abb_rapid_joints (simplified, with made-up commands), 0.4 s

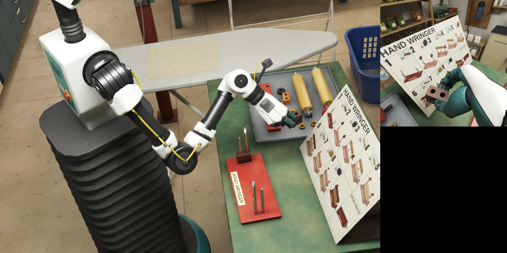R joints 13 25 113 -15 -98 105, 473 -447 201, 60 -4 -80, -12 -99 -4, 21, tips 16 27 124, 24 63 125, 6 63 125, -10 42 56, -22 42 51. Torso joints 445. Base. Camera -354 -1350 1291, 34 67 -66, 82 -55 -14
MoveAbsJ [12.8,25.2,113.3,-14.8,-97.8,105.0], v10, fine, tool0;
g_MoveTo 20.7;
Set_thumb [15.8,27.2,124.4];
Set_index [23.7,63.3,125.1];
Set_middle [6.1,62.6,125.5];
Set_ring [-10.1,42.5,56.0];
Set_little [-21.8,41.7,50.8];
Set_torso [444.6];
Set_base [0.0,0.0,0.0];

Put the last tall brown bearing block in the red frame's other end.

MoveAbsJ [12.9,25.3,113.2,-14.8,-97.8,105.1], v30, fine, tool0;
g_MoveTo 5.7;
Set_thumb [17.4,48.0,118.3];
Set_index [22.5,54.7,122.4];
Set_middle [5.6,51.0,120.6];
Set_ring [-10.6,42.0,56.6];
Set_little [-21.4,41.7,50.7];
Set_base [0.0,0.0,-0.9];
